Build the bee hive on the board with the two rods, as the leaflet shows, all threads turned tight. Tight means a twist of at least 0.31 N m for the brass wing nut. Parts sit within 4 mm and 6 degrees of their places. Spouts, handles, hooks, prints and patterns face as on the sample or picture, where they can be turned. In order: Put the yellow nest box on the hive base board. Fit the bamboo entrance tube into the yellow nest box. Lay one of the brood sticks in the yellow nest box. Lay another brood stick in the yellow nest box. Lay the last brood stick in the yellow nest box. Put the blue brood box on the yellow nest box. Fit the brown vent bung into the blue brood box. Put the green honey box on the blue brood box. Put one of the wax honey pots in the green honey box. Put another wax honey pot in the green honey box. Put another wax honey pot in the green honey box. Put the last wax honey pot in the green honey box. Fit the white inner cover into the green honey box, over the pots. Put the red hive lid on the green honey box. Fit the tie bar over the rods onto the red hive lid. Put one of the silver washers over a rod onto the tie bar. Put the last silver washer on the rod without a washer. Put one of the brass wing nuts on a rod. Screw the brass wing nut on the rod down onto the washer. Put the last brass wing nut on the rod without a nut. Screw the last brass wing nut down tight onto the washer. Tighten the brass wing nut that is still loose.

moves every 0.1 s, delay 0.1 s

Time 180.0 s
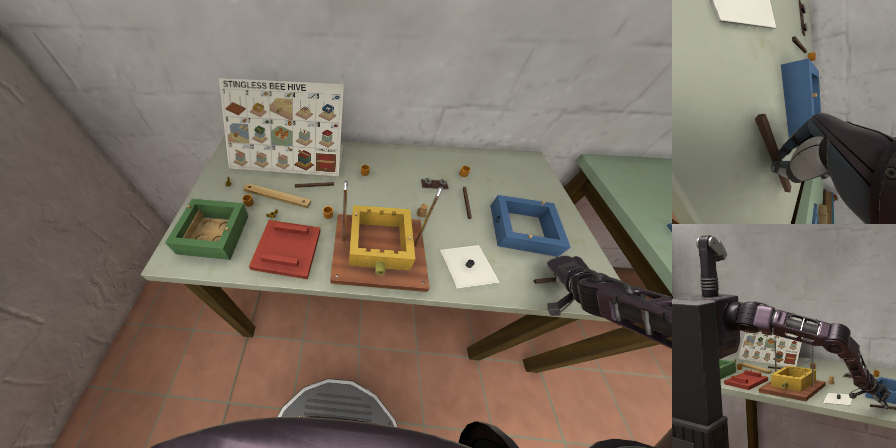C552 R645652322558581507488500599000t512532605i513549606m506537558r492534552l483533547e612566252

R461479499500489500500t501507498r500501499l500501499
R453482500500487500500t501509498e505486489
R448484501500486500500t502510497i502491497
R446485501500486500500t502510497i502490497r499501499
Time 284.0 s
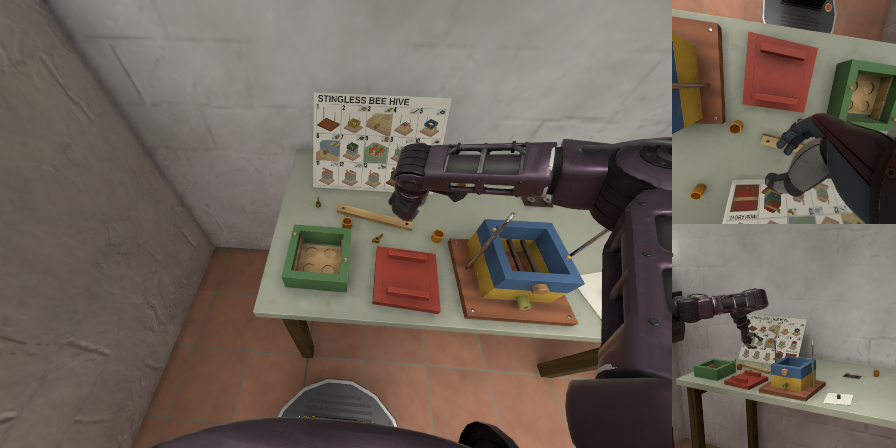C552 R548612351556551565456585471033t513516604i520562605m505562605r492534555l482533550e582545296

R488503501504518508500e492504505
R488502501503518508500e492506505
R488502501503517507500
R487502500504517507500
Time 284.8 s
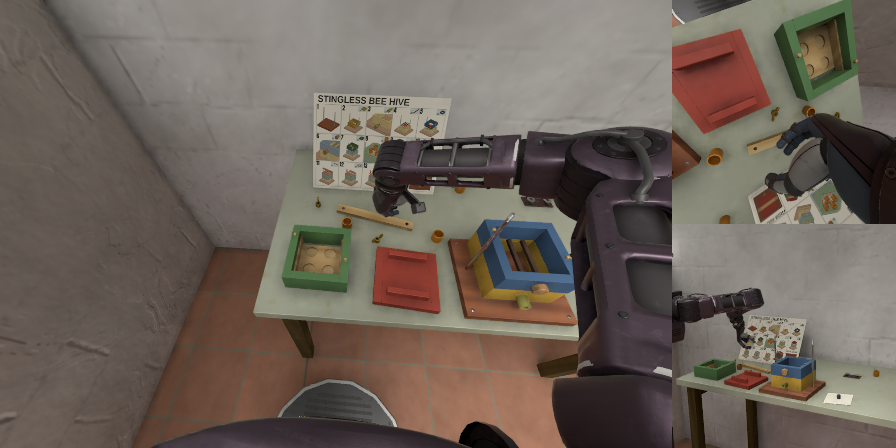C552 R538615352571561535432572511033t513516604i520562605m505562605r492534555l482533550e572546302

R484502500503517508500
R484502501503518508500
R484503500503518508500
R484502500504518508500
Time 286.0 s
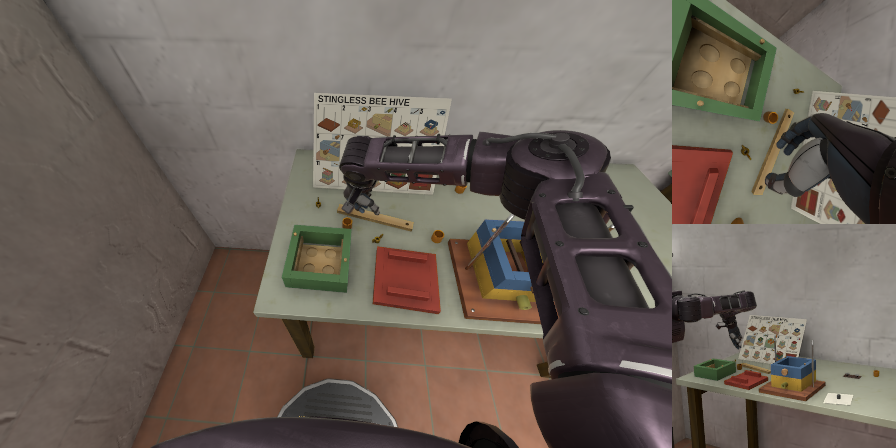C552 R519619352557582494443545569033t513516604i520562605m505562605r492534555l482533550e561550306

R482501501503517509500
R481500501502517508500
R481501501502517508500
R481501501502518509500
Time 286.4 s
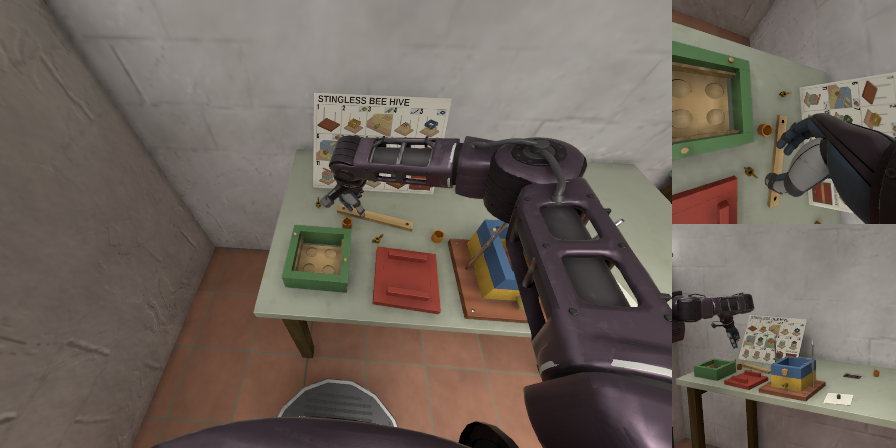C552 R510620353542589483459535584033t513516604i520562605m505562605r492534555l482533550e556553307

R481500501502518509500e490502502
R481500501502517508500
R481500501502517508500
R480500501502518509500
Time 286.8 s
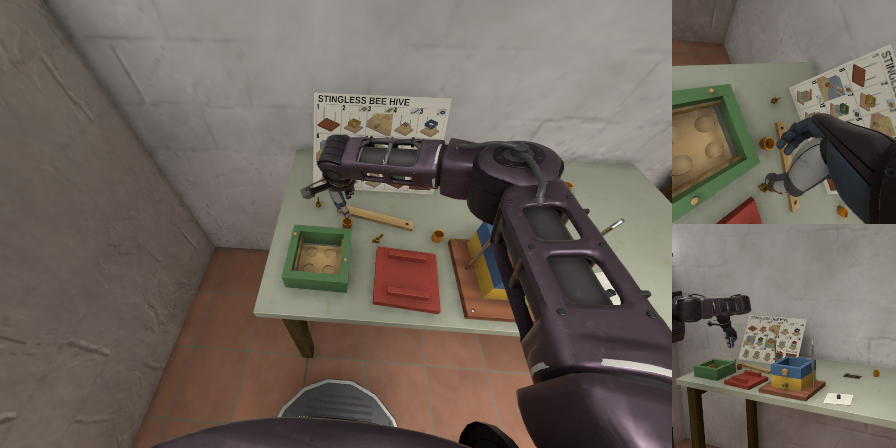C552 R503620353527594477476529592033t513516604i520562605m505562605r492534555l482533550e553554307

R481499501502518509500
R481500501502517509500
R484506501502515508500
R486512501501512506500
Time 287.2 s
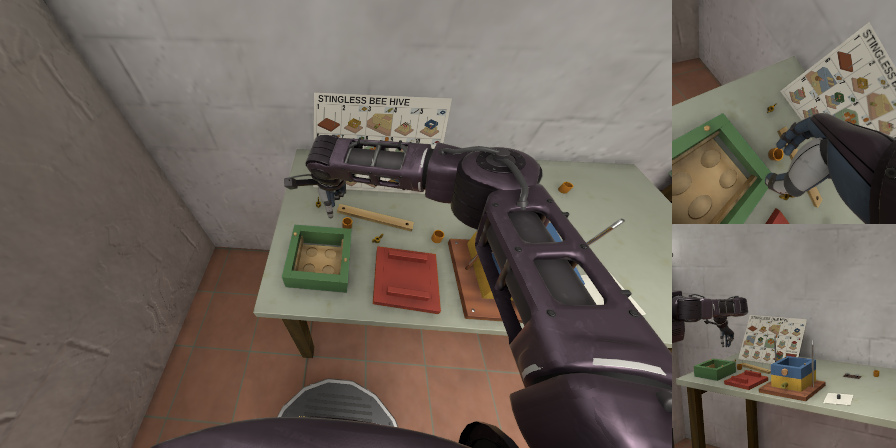C552 R494620354508596475497525597033t513516604i520562605m505562605r492534555l482533550e549557308

R490519500501509504500
R494524499501505503500
R497524499501502501500
R499519499
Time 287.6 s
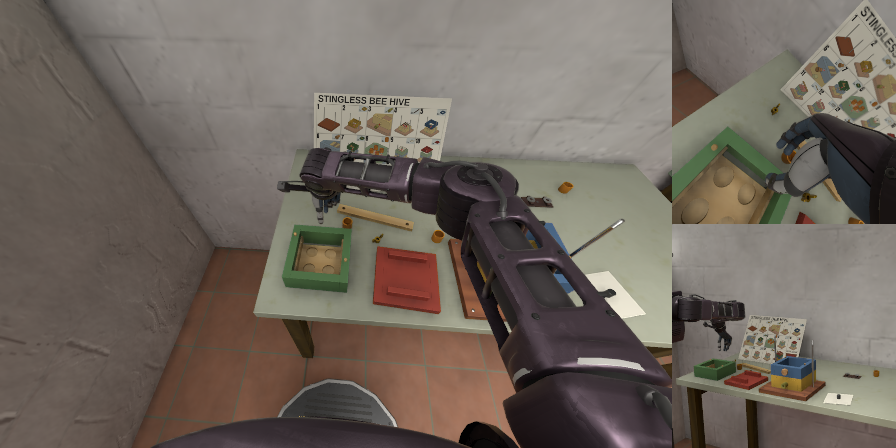C552 R490628354498597476508525597033t513516604i520562605m505562605r492534555l482533550e545563307

R499512499
hold
R500501499
R500500499
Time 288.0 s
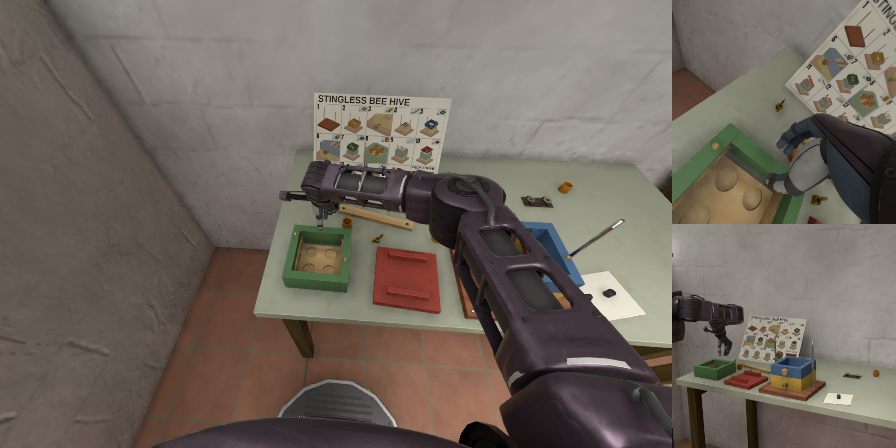C552 R490634354498597476509524597033t513516604i520562605m505562605r492534555l482533550e544567306

hold
hold
R499513499e496504499
R499525500
R499527500
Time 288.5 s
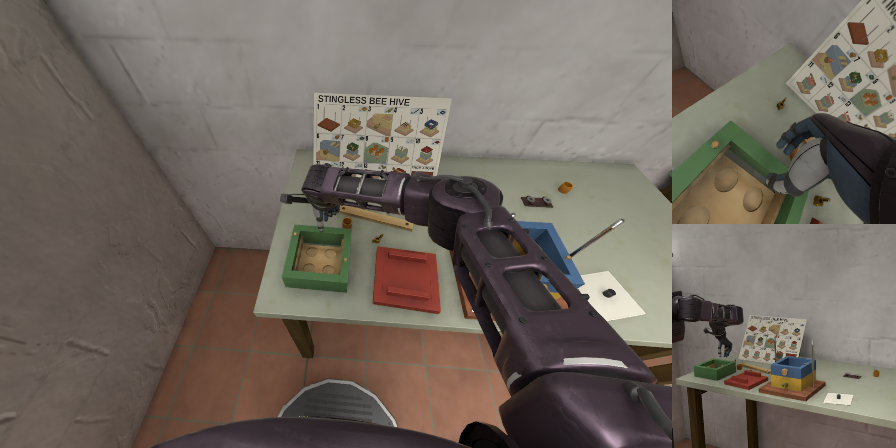C552 R490637354498597476509524597033t513516604i520562605m505562605r492534555l482533550e543567306

R499521499
R499517499
R499514499
R500508499
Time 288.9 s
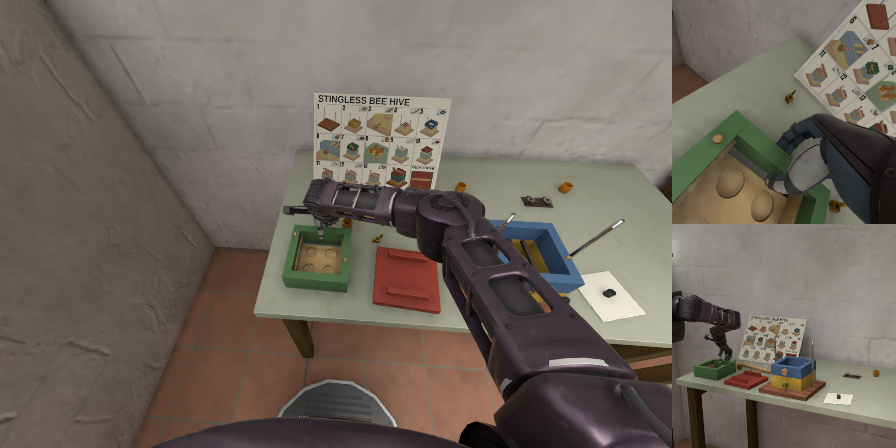C552 R489647355498597476509524597033t513516604i520562605m505562605r492534555l482533550e540574304

hold
hold
hold
Rt500512500i500488500m500489500
hold
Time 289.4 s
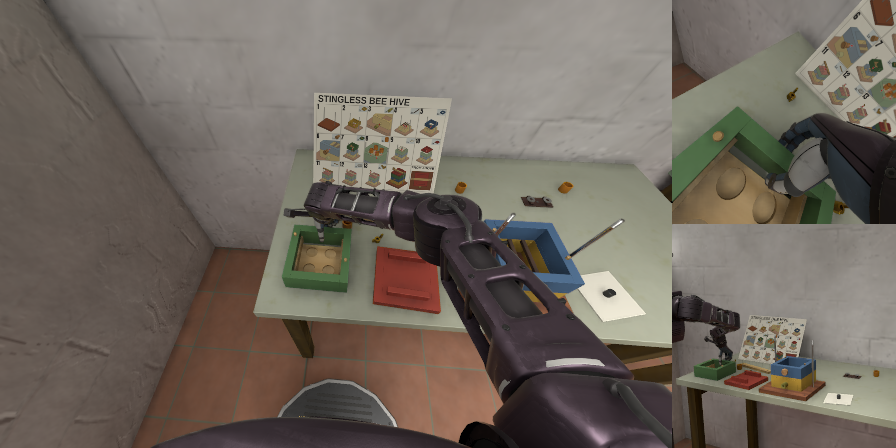C552 R490647355498597476509524597032t513517604i520562605m505561605r492534555l482533550e540574304

Rt500509500i500491500m500492500
Rt501506498i499497499m500498499l501500499
Rt502516494i498494497m500495497r500500498l501500498
Rt503525490i498489495m499491495
R499493499t502523491m499490495r500500497l501500498
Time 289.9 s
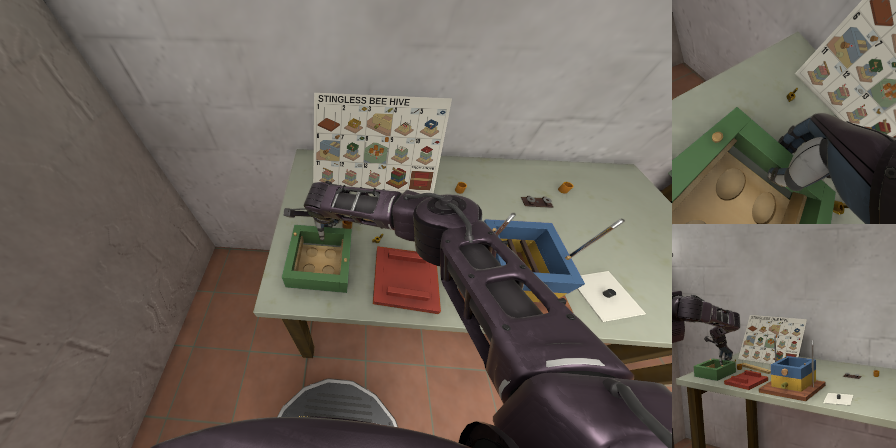C552 R490647355498597476509524597017t513525604i520554605m505554605r492534554l482533549e540574304

R499482500498500500500t502523491i499487496m499488495l501500498
R502470500m500489496r500500498
R507462498498500500500i498488496r500500498l500500498e517476506
R514455498e523471506
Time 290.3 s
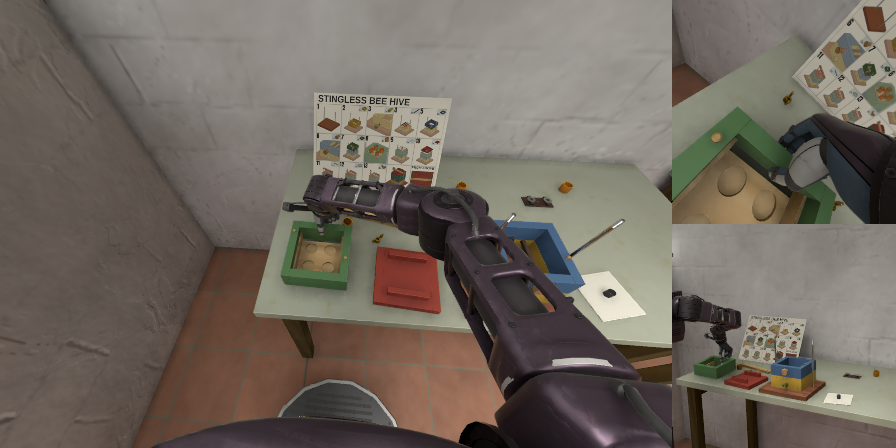C553 R490641355498597475509525596016t513525604i520554605m505554604r492533552l483533547e542571305

R519450498t502524490r500500498l500500498e528471503
R523448497e530468501
R526448497r500501498l500501498e530458499
R527447497
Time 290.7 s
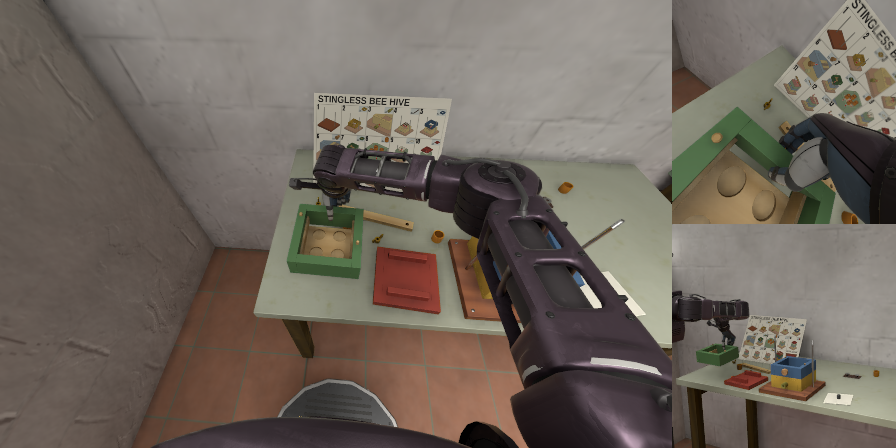C552 R497622354498597475509525596016t513525604i520554605m505554605r492533550l483533545e553559307

R527447497
R528447497498499500500e522446490
R528447497r499501499l500501499e517438487
R528446497499500500500e517446483
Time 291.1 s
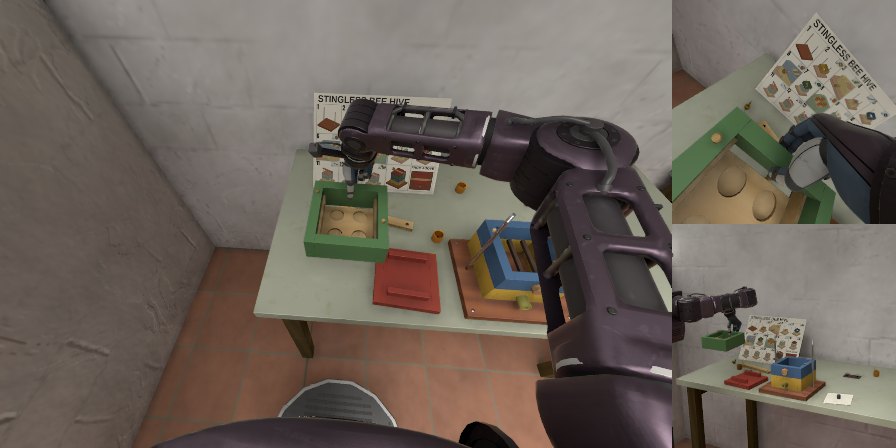C553 R510599353498597474508526596017t513525604i519554605m505554605r492534548l482534544e566534302

R527447497e517461482
R529450498e516465481
R532456497e518471479
R538465496e522481479
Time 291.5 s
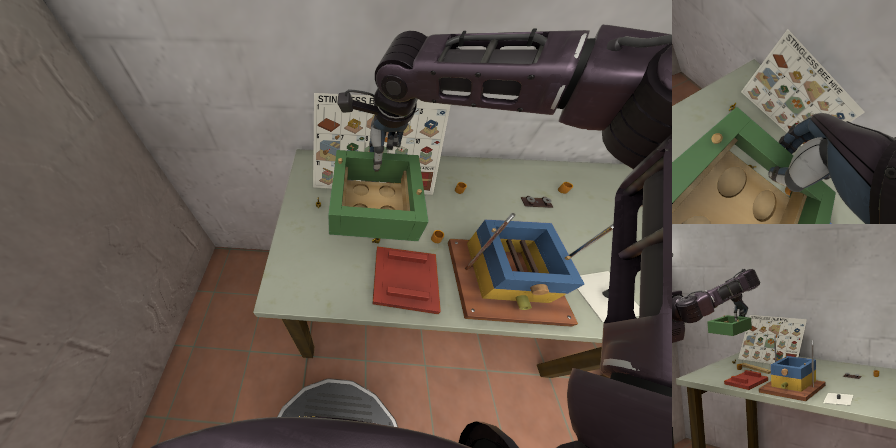C552 R521580352498597474508526596016t512525604i519554605m505554605r491535547l482535543e572522297

R544476496e527493479
R550486495499499500500e531501479
R553494495e531506479
R555497495e530508478
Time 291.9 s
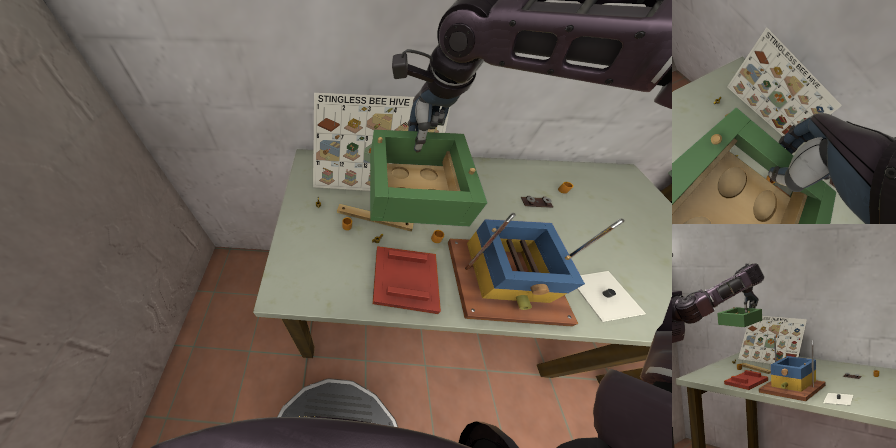C552 R539570351498597474508526596016t512525604i519554605m505554605r491535547l482535543e583517288

R556498495e528510478
R555499494e525510479
R556500494e522511480
R555502495e519512482
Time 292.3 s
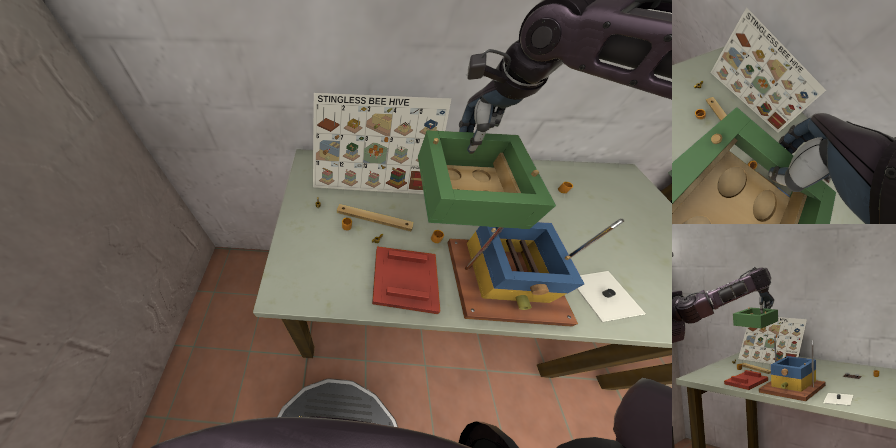C552 R563570350498597474507526596016t512525604i519554605m505554605r491535547l482535543e595521278

R555505495e516512484
R555508495e514513486
R555511495e511512488
R552511495
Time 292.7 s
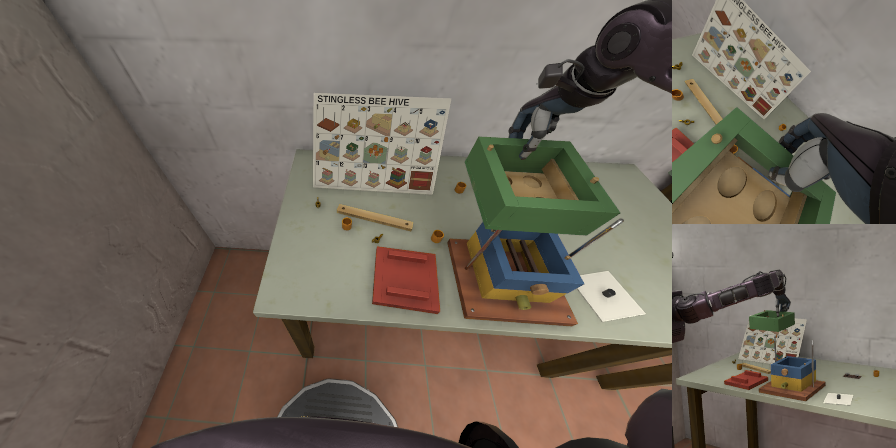C552 R587572348497597474507526596016t512525604i519554605m505554605r491535547l482535543e602527271

R546509495500499499500
R538507496
R528505497499500499500
R517502497
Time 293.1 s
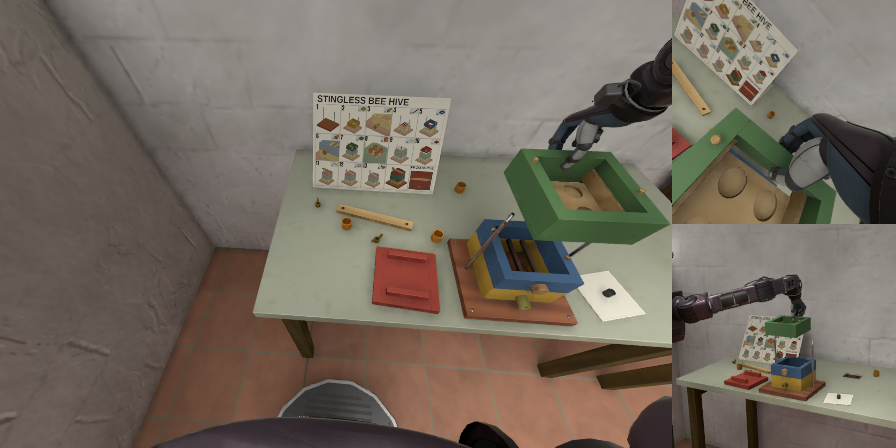C552 R607577347498597474506526596016t512525604i519554605m505554605r491535547l482535543e605531269

R506500498
R501499498
hold
hold
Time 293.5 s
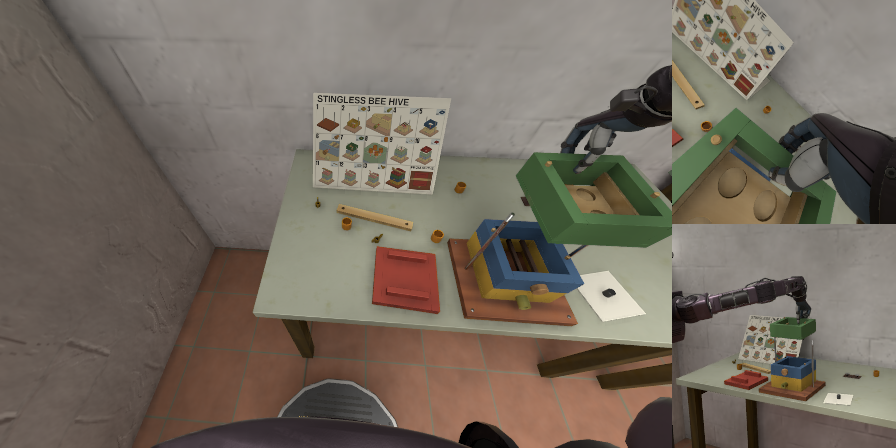C552 R613578346498597474507526596016t512525604i519554605m505554605r491535547l482535543e605533269

hold
hold
hold
R497497498
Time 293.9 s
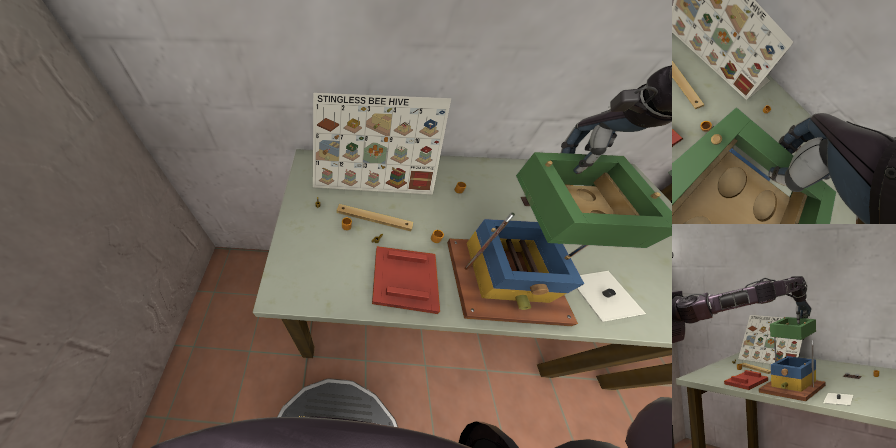C552 R613578346498597474507526596016t512525604i519554605m505554605r491535547l482535543e605533269

R497497498498500500500
Ri499489497m499488495r500501499
hold
hold
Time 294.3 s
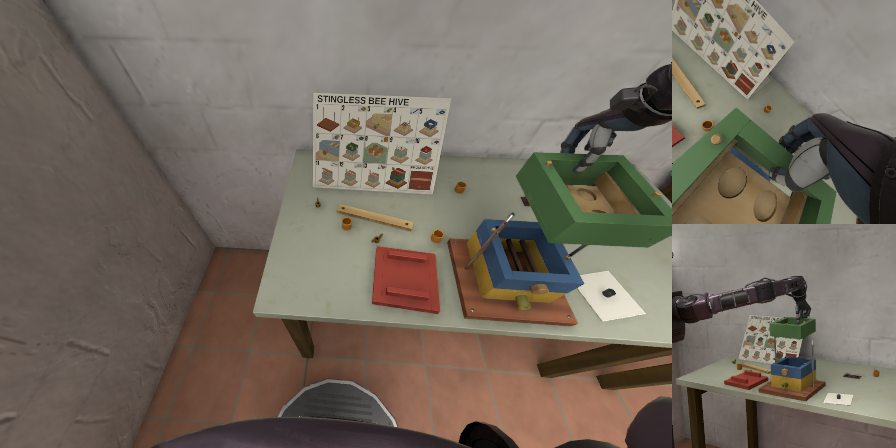C552 R612578346498596473507527596017t512525604i520554605m505554605r491536547l482535543e605532269

R499506499
R499515499498501500500
R499522499497501500500
R499525499
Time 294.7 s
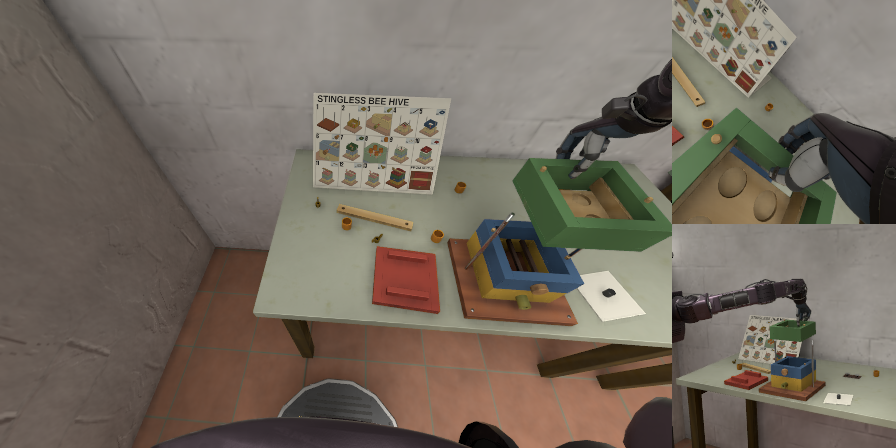C552 R612584346498596471507529596016t512525604i520554605m505554605r491536547l482535543e605535270

R499528499e500508501
R498529498
R498530498
R498529499
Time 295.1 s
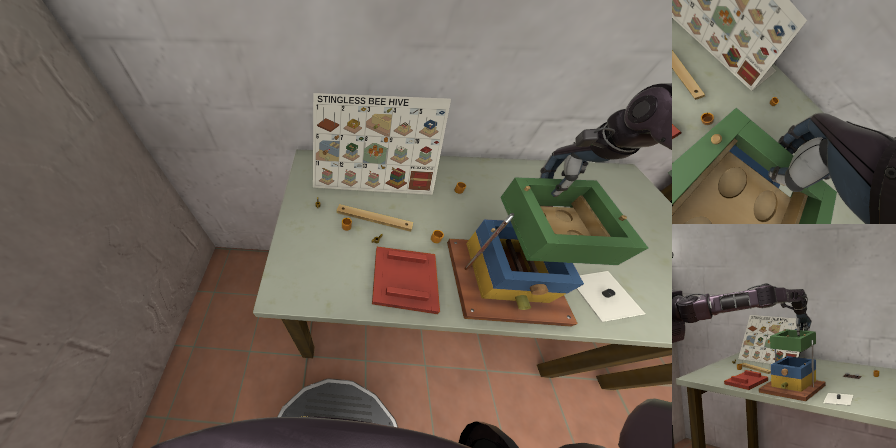C552 R612596346498596471507529595016t512525604i520554605m505554605r491536547l482535543e605538270

R498528499
R498526499
R499520499
R499514498
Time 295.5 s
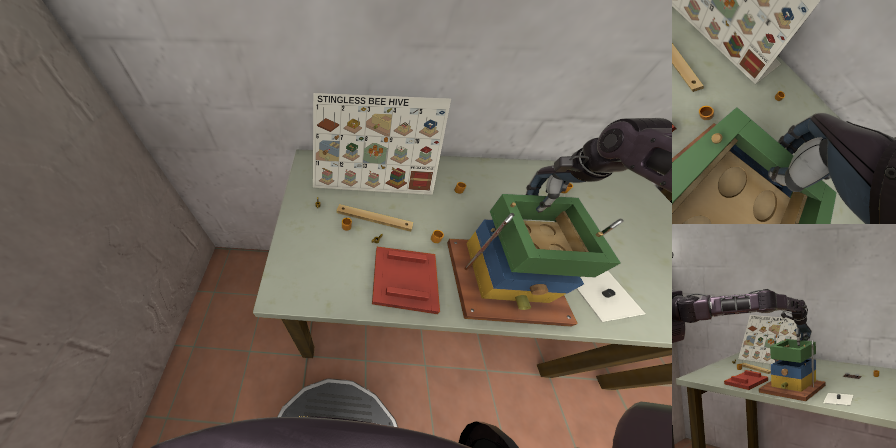C552 R612608346498596471507529595017t512525604i520554605m505554605r491536547l482535543e605543271

R498507498
R498502499
hold
hold
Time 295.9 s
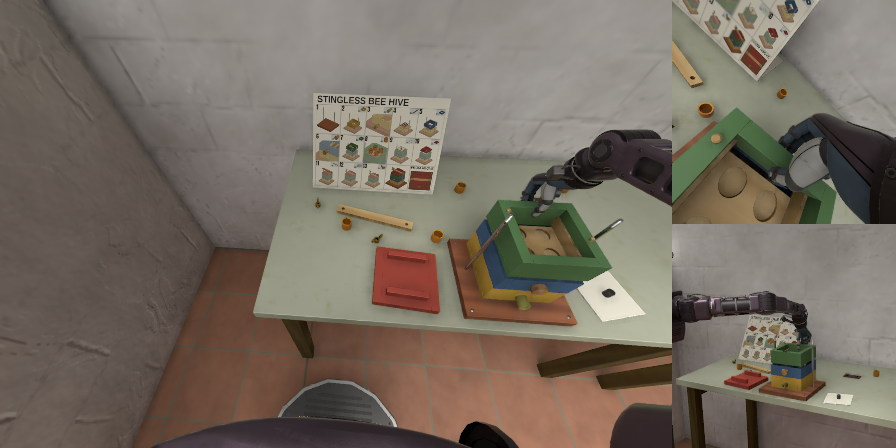C552 R612612346498596471507529595017t512525604i520554605m505554605r491536547l482535543e605546272

hold
R499499498
R499500499499499501500
R499502499
R498502499
R498502498
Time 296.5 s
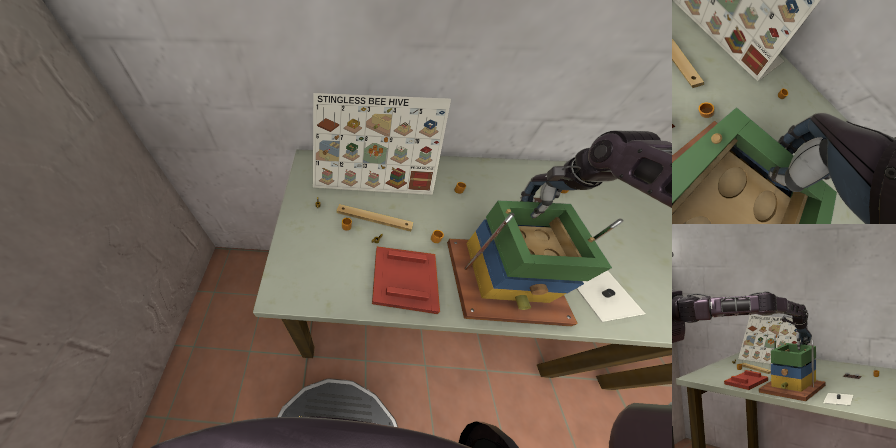C552 R613612346497596471506529595016t512525604i520554605m505554605r491536547l482535543e605546273

R498502497
R499501497
R499500498
hold
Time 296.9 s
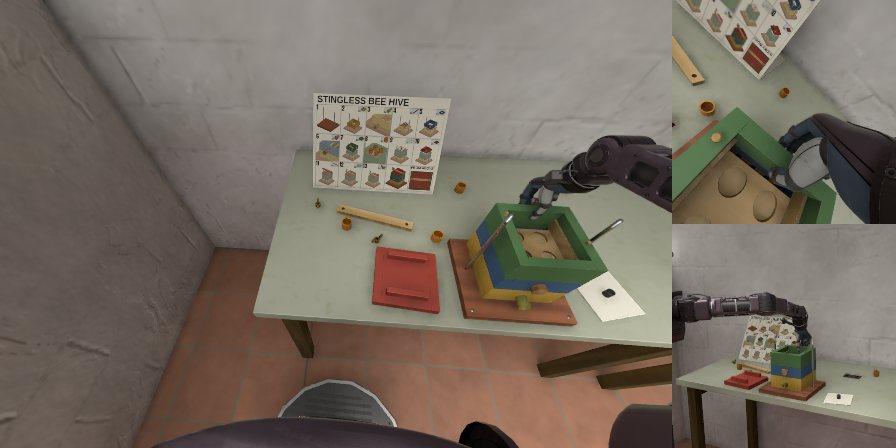C552 R612614346497596471506529595016t512525604i520554605m505554605r491536547l482535543e605547272

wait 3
R499499499500500500500t501518494i499491497m500491497
Rt500506498i500497499m500497499
Rt500499500i500501500m500501500
Rt500497500i500503500m500503500
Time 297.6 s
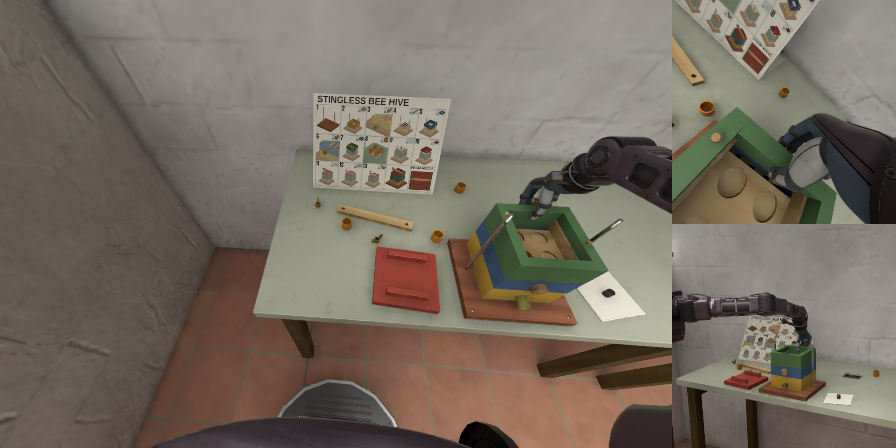C552 R613614346497596472506529596017t512524604i520554605m505554605r491536547l482535543e605547272

Rt500496500i500505500m500505500
Rt500493500i500509500m500509500r500500503l500500502
Ri500506500m500506500r500499503l500499502
Rt500497500r500498505l500498505
